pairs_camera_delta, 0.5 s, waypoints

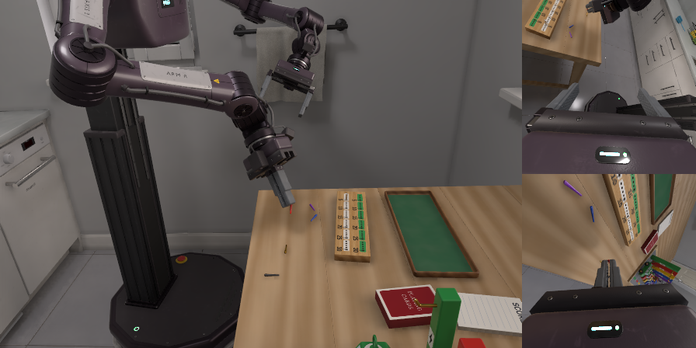R 54 54 831, 39 90 -20, 62 -41 -67, 3. L 57 -195 1120, -37 87 -32, -92 -39 0, 110. Camera 489, -6 -90 -44

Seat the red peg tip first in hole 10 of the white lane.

R: position x=+61 y=-18 z=+23 rotation rx=+22.2 ry=+30.8 rz=-10.6 grip=-3 | L: position x=+0 y=+0 z=+0 rotation rx=+0.0 ry=+0.0 rz=-0.1
